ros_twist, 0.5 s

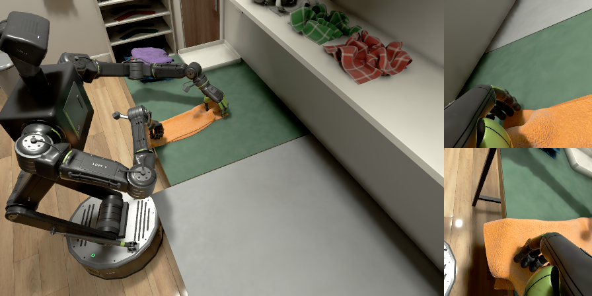R 309 75 828, -6 -20 -98, 26 94 -21, 51, tips 15 14 124, 21 80 125, 4 79 126, -13 80 121, -28 81 109. L 613 244 823, 6 -5 -100, -84 53 -7, 71, tips 15 -2 124, 21 -88 125, 4 -87 125, -13 -88 122, -28 -90 109. Base. Camera 541 -831 1803, 6 65 -76, 100 -10 0

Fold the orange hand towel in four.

right_twist: {linear: {x: 0.000, y: 0.000, z: 0.000}, angular: {x: 0.00, y: 0.00, z: 0.00}}
right_gripper: {position: 0.051}
right_thumb: {thumb_x: 0.000, thumb_y: 0.000, thumb_z: 0.000}
right_index: {index_x: 0.000, index_y: -0.003, index_z: 0.000}
right_middle: {middle_x: 0.000, middle_y: 0.000, middle_z: 0.000}
right_ring: {ring_x: 0.000, ring_y: 0.000, ring_z: 0.000}
right_little: {little_x: 0.000, little_y: 0.000, little_z: 0.000}
left_twist: {linear: {x: 0.032, y: -0.016, z: 0.000}, angular: {x: 0.00, y: 0.00, z: 0.00}}
left_gripper: {position: 0.064}
left_thumb: {thumb_x: 0.001, thumb_y: -0.009, thumb_z: 0.000}
left_index: {index_x: 0.000, index_y: 0.000, index_z: 0.000}
left_middle: {middle_x: 0.000, middle_y: 0.000, middle_z: 0.000}
left_ring: {ring_x: 0.000, ring_y: 0.000, ring_z: 0.000}
left_little: {little_x: 0.000, little_y: 0.000, little_z: 0.000}
cmd_vel: {linear: {x: 0.000, y: 0.000}, angular: {z: 0.000}}
